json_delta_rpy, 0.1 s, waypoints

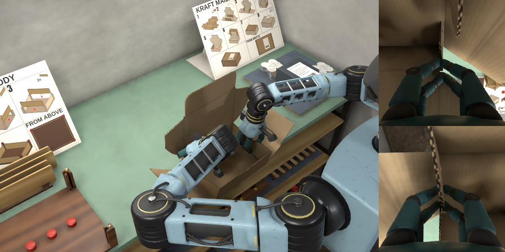R 471 -79 834, 9 0 -100, -2 100 0, 0, tips 18 -6 130, 19 8 131, -19 4 131, -19 -10 131. L 516 140 895, 62 1 -79, -2 100 0, 0, tips 19 2 130, 19 -8 133, -19 -3 131, -19 9 131. Base. Camera -136 660 1808, 57 -46 -69, -63 -78 0

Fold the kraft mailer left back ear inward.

{"right": {"position": {"x": 2.1, "y": 4.8, "z": -12.2}, "rotation": {"roll": -0.2, "pitch": -5.8, "yaw": 0.0}, "thumb": {"thumb_x": 0.4, "thumb_y": 6.8, "thumb_z": -3.2}, "index": {"index_x": 0.0, "index_y": -12.6, "index_z": -5.7}, "middle": {"middle_x": 0.0, "middle_y": -12.0, "middle_z": -5.0}, "ring": {"ring_x": 0.0, "ring_y": 14.7, "ring_z": -6.5}}, "left": {"position": {"x": 2.3, "y": 1.1, "z": -3.7}, "rotation": {"roll": 0.2, "pitch": 0.5, "yaw": 0.1}, "thumb": {"thumb_x": 0.5, "thumb_y": -3.8, "thumb_z": -1.4}, "index": {"index_x": 0.0, "index_y": 13.7, "index_z": -5.9}, "middle": {"middle_x": 0.0, "middle_y": 8.5, "middle_z": -3.7}, "ring": {"ring_x": 0.0, "ring_y": -9.0, "ring_z": -3.6}}, "base": {"forward": 0.9, "left": 0.6, "turn_left": -0.1}}
